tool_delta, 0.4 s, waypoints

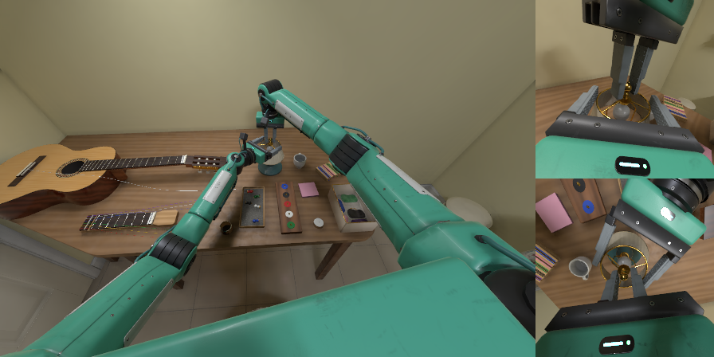R 11 501 680, 0 100 1, -100 0 6, 22. L 12 522 679, 67 9 73, 74 -1 -68, 95. Camera 672, 0 74 67, 100 0 0

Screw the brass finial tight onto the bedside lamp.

R500500500500500396500 L500500500500500500494
